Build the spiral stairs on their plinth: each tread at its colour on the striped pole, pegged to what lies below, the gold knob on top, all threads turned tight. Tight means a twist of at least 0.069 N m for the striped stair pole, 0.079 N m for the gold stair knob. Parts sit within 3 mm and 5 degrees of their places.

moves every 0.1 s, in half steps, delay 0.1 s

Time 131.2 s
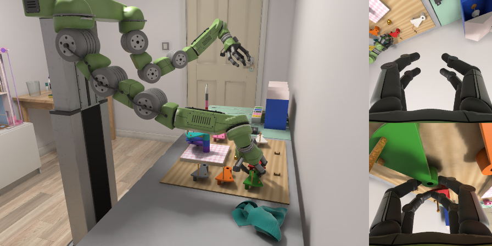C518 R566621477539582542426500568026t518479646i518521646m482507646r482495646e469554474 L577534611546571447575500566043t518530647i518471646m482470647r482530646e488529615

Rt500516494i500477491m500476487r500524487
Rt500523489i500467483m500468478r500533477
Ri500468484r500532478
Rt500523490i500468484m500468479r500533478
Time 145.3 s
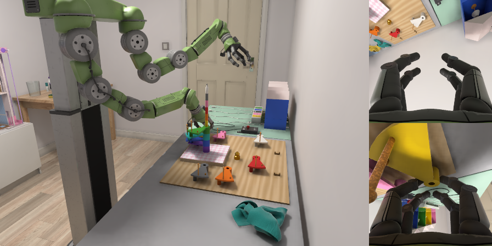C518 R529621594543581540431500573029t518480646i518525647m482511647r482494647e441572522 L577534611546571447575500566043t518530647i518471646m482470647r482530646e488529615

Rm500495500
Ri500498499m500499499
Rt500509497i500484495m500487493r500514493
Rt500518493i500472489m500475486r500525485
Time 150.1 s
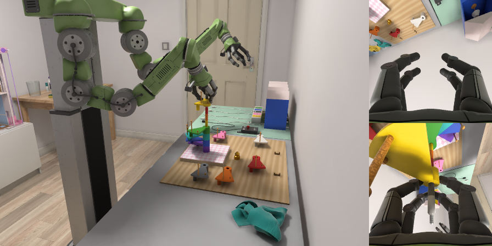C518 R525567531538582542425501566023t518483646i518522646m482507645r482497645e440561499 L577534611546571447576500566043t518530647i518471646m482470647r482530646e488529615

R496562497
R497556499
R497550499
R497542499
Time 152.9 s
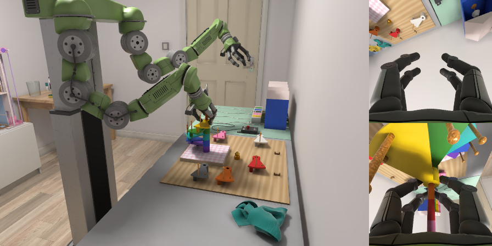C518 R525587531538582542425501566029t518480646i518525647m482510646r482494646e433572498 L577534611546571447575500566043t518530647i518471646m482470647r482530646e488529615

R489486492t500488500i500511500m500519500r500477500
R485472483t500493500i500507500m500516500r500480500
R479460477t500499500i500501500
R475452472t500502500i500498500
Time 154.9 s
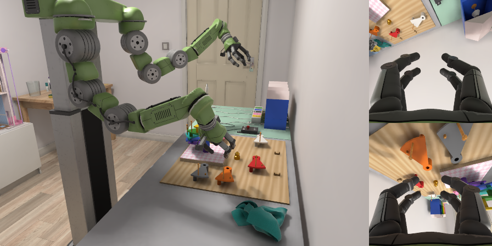C518 R534604475535581547422498562044t518470646i518530647m482530646r482470646e443570478 L577534611546571447575500566043t518530647i518471646m482470647r482530646e488529615

R510530515
hold
hold
R498498501
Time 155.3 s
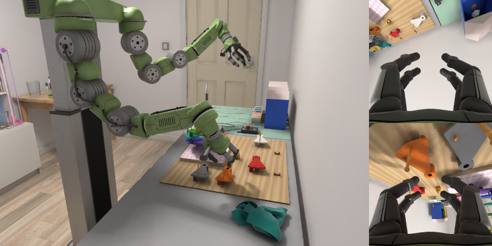C518 R536610478536581546422499563044t518470646i518530647m482530646r482470646e443572479 L577534611546571447575500566043t518530647i518471646m482470647r482530646e488529615

hold
hold
hold
R498500501
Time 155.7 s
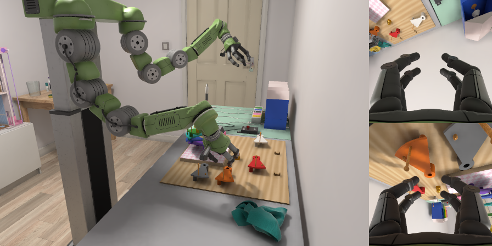C518 R536610478536581546422499563044t518470646i518530647m482530646r482470646e443572479 L577534611546571447576500566043t518530647i518471646m482470647r482530646e488529615

hold
hold
hold
R507516510501500497500
R517534521
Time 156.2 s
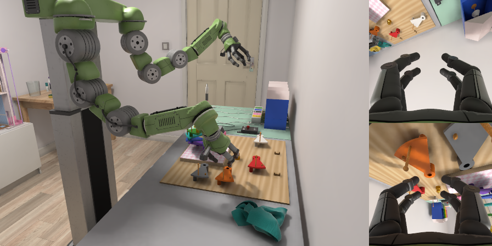C518 R537610478537581546422500563044t518470646i518530647m482530646r482470646e443572479 L577534611546571447575500566043t518530647i518471646m482470647r482530646e488529615

R521540523
R517536521
R512530519
R506522513
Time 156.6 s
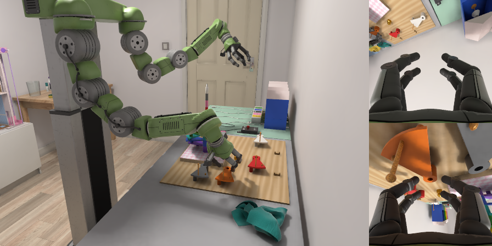C518 R541619483537581546422500563044t518470646i518530647m482530646r482470646e445573481 L577534611546571447575500566043t518530647i518471646m482470647r482530646e488529615

R503512505
hold
hold
Rt500502500i500497500m500498500r500502500
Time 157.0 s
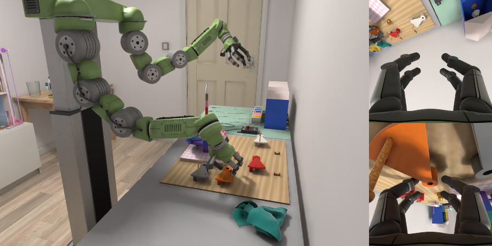C518 R542621485537581546422500563044t518470646i518530647m482530646r482470646e446573481 L577534611546571447575500566043t518530647i518471646m482470647r482530646e488529615

Rt500504500i500495500m500496500r500504500
Rt500504500i500495500r500504500
Rt500504500i500495500m500496500r500504500
Rt500504501i500495500m500496501r500504501
Rt500504501i500495500m500496501r500504501
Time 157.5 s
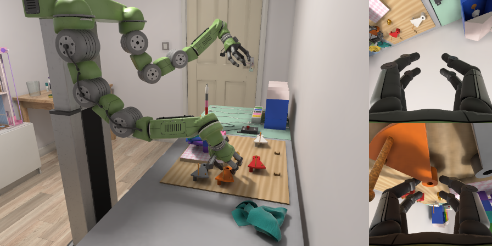C518 R542621485537581546422500563033t518475646i518524647m482525646r482475646e446573481 L577534611546571447575500566043t518530647i518471646m482470647r482530646e488529615

Rt500505500i500495500m500495500r500505500
Rt500506500i500495500m500494500r500506500
Rt500501500i500499500m500494500r500506500
Rm500495500r500505500
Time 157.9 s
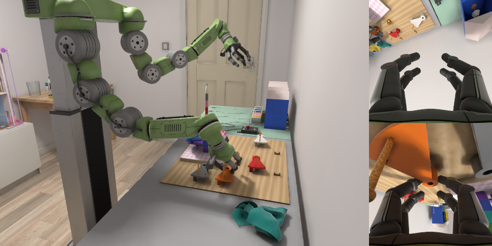C518 R542621485537581546422500563026t518479647i518521647m482520647r482480647e446573481 L577534611546571447575500566043t518530647i518471646m482470647r482530646e488529615

Rt500500499m500494500r500506500
Ri500499499m500494500r500506500
Rm500494499r500506499
Rm500494500r500506500
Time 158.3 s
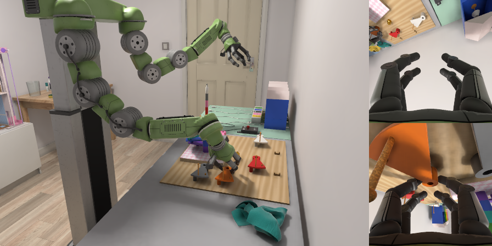C518 R542621485537581546422500563028t518478647i518522647m482513647r482487647e446573481 L577534611546571447575500566043t518530647i518471646m482470647r482530646e488529615

Rm500495500r500506500
Rm500495500r500505500
Rm500499499r500501499
Rt500510497i500486496m500488494r500512494
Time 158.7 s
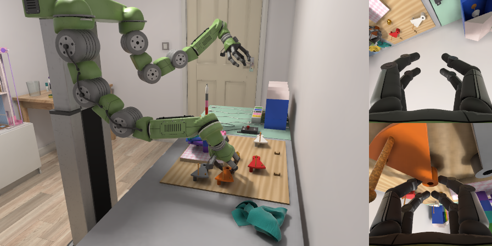C518 R542621485537581546422500563026t518479647i518521647m482507646r482493646e446573481 L577534611546571447575500566043t518530647i518471646m482470647r482530646e488529615

Rt500519493i500473489m500476486r500523486
Rt500525489i500466483m500470480r500530480
Rm500471481
Ri500467483m500471481r500530481
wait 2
R497478499
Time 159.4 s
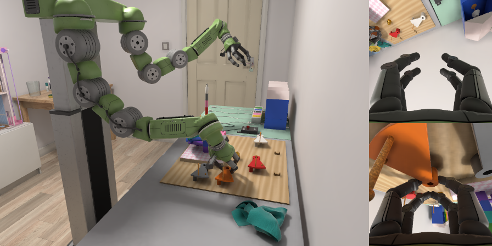C518 R542621485537581546422500563023t518481646i518520646m482505645r482495645e446573481 L577534611546571447575500566043t518530647i518471646m482470647r482530646e488529615

R498452501
R500422509500504500500
R500398518500508500500
R500386531500514500500
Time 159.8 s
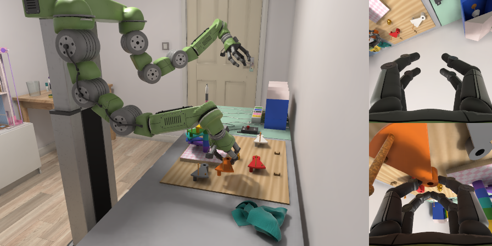C518 R542606487539581545424500565023t518481646i518520646m482505645r482495645e446571482 L577534611546571447576500566043t518530647i518471646m482470647r482530646e488529615

R501386542500518500500
R500386549500520500500
R501386551501520502500
R498388550501518502500
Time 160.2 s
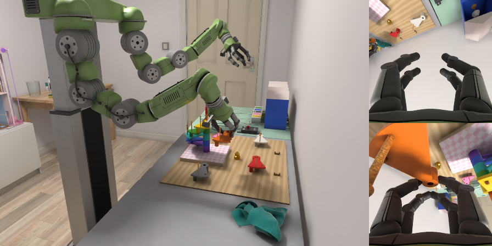C518 R543581497545581538435501576023t518481646i518520646m482505645r482495645e447565487 L577534611546571447576500566043t518530647i518471646m482470647r482530646e488529615

R492388547500516500500
R480388546e522460518 Le502498499
R472390547
R465396551503492501500
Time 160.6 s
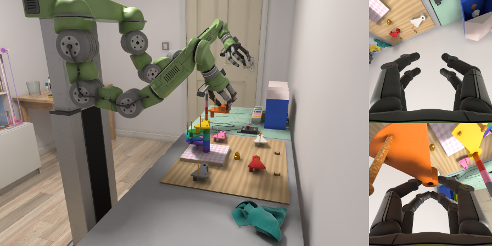C518 R540557507548581534441501581023t518481646i518520646m482505645r482495645e451555491 L577534611546571447575500566043t518530647i518471646m482470647r482530646e488528615

R459404556503484501500
R461420555500482500500
R463432556500482500500
R460440563501480502500
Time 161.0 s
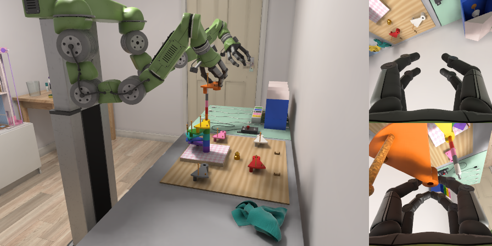C518 R532539520543581540432501573023t518481646i518520646m482505645r482495645e451544495 L577534611546571447575500566043t518530647i518471646m482470647r482530646e488528615

R457450566501478502500
R465482551500482500500
R478512527500490500500
R489516510
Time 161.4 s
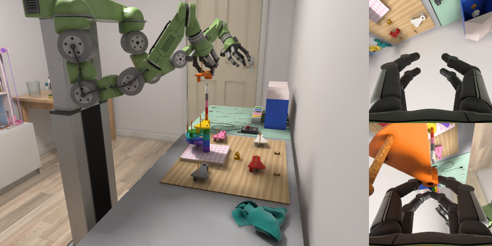C518 R525535531538581544424501564023t518481646i518520646m482505645r482495645e449540499 L577534612546571446575500566043t518530647i518471646m482470647r482530646e488528615

hold
R496500497500498500500
hold
R497500499
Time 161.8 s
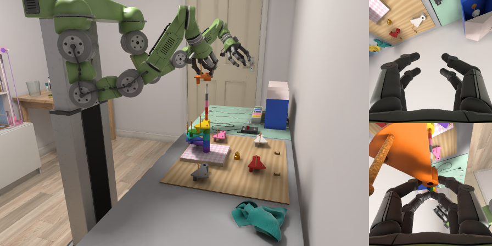C518 R525535531537581545423500564023t518481646i518520646m482505645r482495645e448541499 L577534611546571447576500566043t518530647i518471646m482470647r482530646e488528615

hold
R497500499
R497512499498500501500
R496524500497500504500
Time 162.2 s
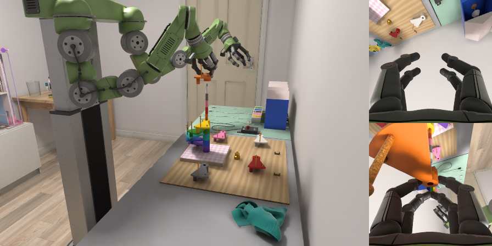C518 R525537531537582544423500563023t518481646i518520646m482505645r482495645e448541499 L577534611546571447575500566043t518530647i518471646m482470647r482530646e488528615

R496528500
R496528497
R496528497
R496530497500498500500
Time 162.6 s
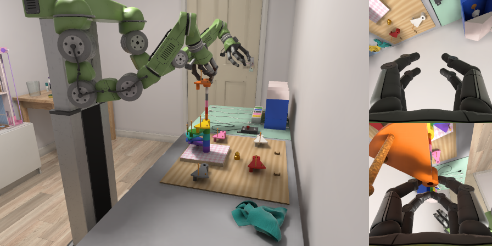C518 R525543531536582544423500564023t518481646i518520646m482505645r482495645e447546499 L577534611546571447576500566043t518530647i518471646m482470647r482530646e488528615

R497534499500486500500
R497540499500472500500
R496544500500464500500
R496548500500460500500
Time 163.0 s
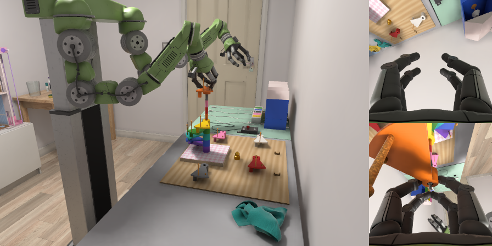C518 R524552532528582549413500549023t518481646i518520646m482505645r482495645e448549498 L577534611546571447575500566043t518530647i518471646m482470647r482530646e488528615

R496558500500454500500
R496566500500450500500
R496564500501464497500
R496560500501484497500
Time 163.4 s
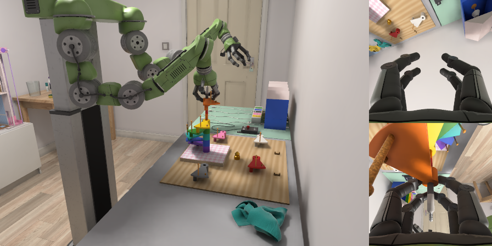C518 R524566532511582556402500518023t518481646i518520646m482505645r482495645e450553496 L577534611546571447575500566043t518530647i518471646m482470647r482530646e488528615

R496554500500496500500
R497546499
R497526499
hold
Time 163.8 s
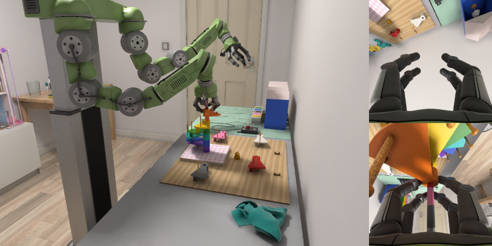C518 R523576532509582556401500516023t518481646i518520646m482505645r482495645e449559496 L577534611546571447575500566043t518530647i518471646m482470647r482530646e488528615

R497500499
hold
hold
R497502499500498500500
R497508499
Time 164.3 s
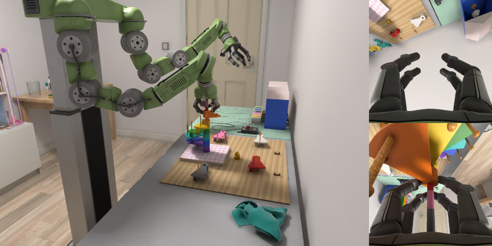C518 R523576532509582556401500516023t518481646i518520646m482505645r482495645e449559496 L577534611546571447575500566043t518530647i518471646m482470647r482530646e488528615

R498510501499498503500
R498510501
R497510499
R497512499
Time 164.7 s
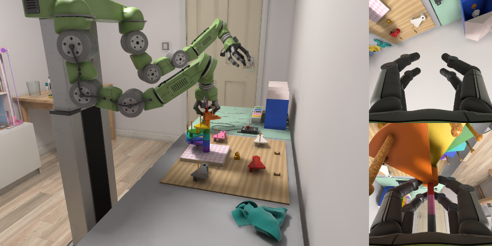C518 R523579532508583556401499515023t519481646i518520646m482505645r482495645e449560496 L577534611546571447576500566043t518530647i518471646m482470647r482530646e488528615

R497508499
R497504499
hold
hold
R497498499
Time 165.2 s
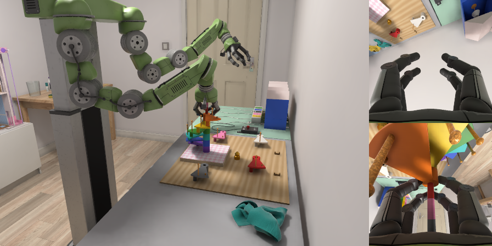C518 R523579532508583556401499515023t518481646i518520646m482505645r482495645e449560496 L577534611546571447575500566043t518530647i518471646m482470647r482530646e488528615

hold
R497500499
hold
R497498499
hold
Rm500472481r500529481
Rm500473481r500528481
Rt500520492i500471487m500477485r500523485
R497500499t500509497i500487496m500491495r500509495
R497504499t500499500i500500501m500503500r500497500
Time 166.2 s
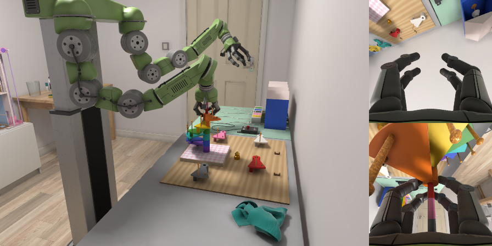C518 R524579532508583556401499515023t518481646i518520646m482505645r482495645e449560496 L577534611546571447575500566043t518530647i518471646m482470647r482530646e488528615

Rt500499500i500501500m500505500r500495500
R497502499t500498500i500501500m500505500r500495500
Rt500498500i500501499
R497498499t500496500i500504500m500505501r500495501
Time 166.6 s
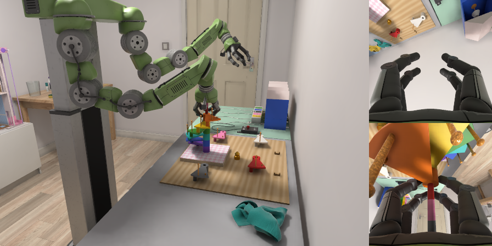C518 R524580532508583556401499515028t518478646i518522647m482510645r482490645e449560496 L577534611546571447575500566043t518530647i518471646m482470647r482530646e488528615

Rt500490500i500510499m500516501r500484501
R496496497t500490500i500510500m500519501r500481501
R495486489t500494500i500506500m500516501r500484501
R494472479t500500501i500501500
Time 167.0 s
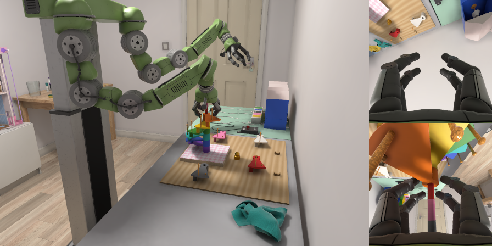C518 R523579532508583556401499515047t518468646i518531646m482525646r482475646e448560496 L577534611546571447575500566043t518530647i518471646m482470647r482530646e488528615

R495458471t500502500i500498500
R494450465
R492444462500504500500
R490444458502510499500m500499500r500501500
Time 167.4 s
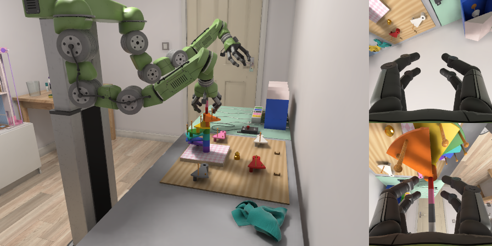C518 R523570525508583556401499516045t518470647i518530646m482530646r482470646e449553493 L577534611546571447576500566043t518530647i518471646m482470647r482530646e488528615

R488442445502520499500
R486438431504532498500
R484442419505546497500
R481450409505556497500
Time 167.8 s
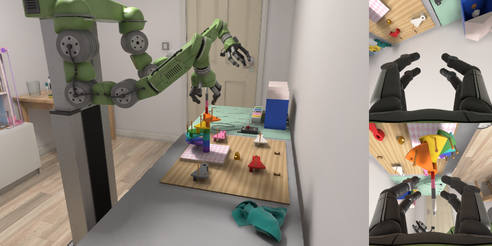C518 R521557513520581555406500534044t518470647i518530646m482530646r482470646e443548488 L577534611546571446576500566043t518530647i518471646m482470647r482530646e488528615

R481462400505560497500
R483472394507560496500
R488482390504556496500
R489486385504548496500
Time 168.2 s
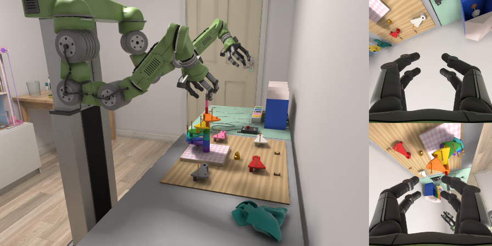C518 R518550490545578544430499572044t518470646i518530646m482530646r482471646e434551483 L576534611546571446576500566043t518530647i518471646m482470647r482530646e488528615

R491488384504540494500
R491484384502534495500r500499500
R493478387500528496500
R493470392502524495500
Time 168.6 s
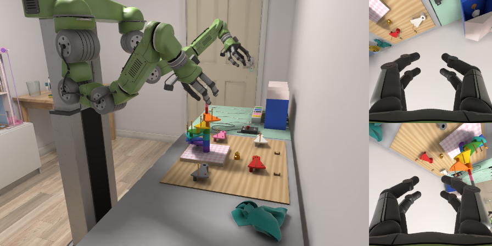C518 R517546465559575531454499589044t518470646i518530646m482529646r482470646e433550476 L577534611546571446576500566043t518530647i518471646m482470647r482530646e488528615

R491462393502524495500
R492456394501526493500
R493458410499528494500
R493466432500526496500
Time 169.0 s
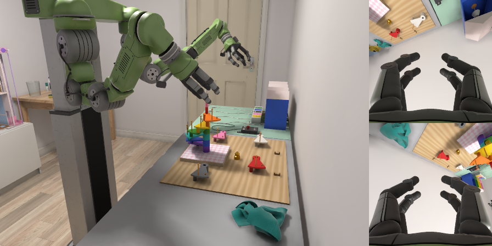C518 R516538441567572520471499596044t518470646i518530646m482529646r482470646e434545467 L577534611546571447576500566043t518530647i518471646m482470647r482530646e488528615

R495478462498516496500
R497490486499506498500
hold
hold
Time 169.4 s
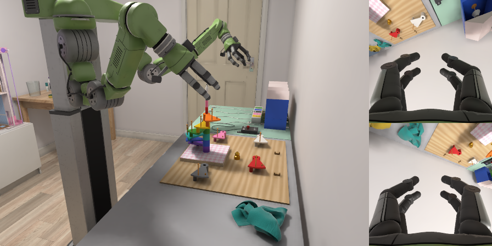C518 R516534434569571514481500598044t518470646i518530646m482529646r482470646e434544465 L577534611546571447575500566043t518530647i518471646m482470647r482530646e488528615

hold
hold
B500502500
B500510500
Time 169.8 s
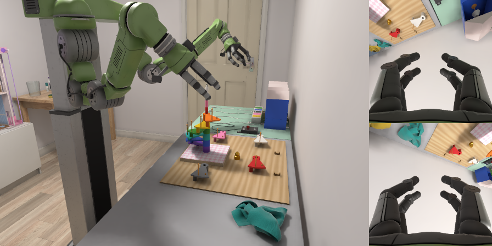C518 R516534434569571514481500598044t518470646i518530647m482529646r482470646e434544465 L577534611546571447575500566043t518530647i518471646m482470647r482530646e488528615

B500523500
B500536500
B500546500
B500552501
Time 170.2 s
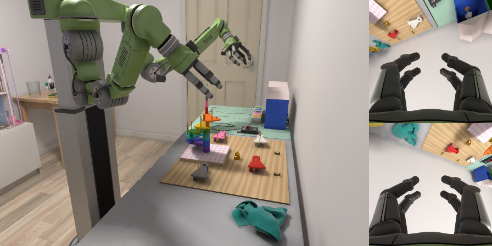C518 R520535446569571514481499598044t518470646i518530647m482529646r482470646e439544478 L581533624547571447575500566043t518530647i518471646m482470647r482530646e493528628

B500553501
B499549500
B499542500
B500531500
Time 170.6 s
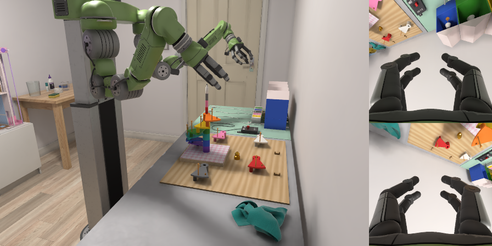C518 R528534469569571513481500598044t518470646i518530646m482529646r482470646e446544499 L588534647546570446575501566043t518530647i518471646m482470647r482530646e499528649

B500518500
hold
hold
hold
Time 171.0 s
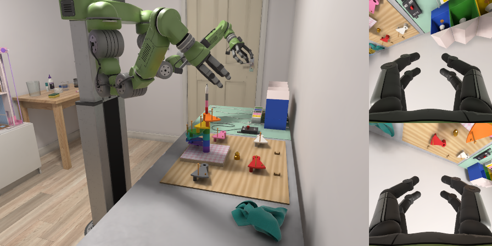C518 R529534472569571514481500598044t518470646i518530646m482529646r482470646e447544503 L589534650546571447575500566043t518530647i518471646m482470647r482530646e501528653

hold
hold
hold
hold
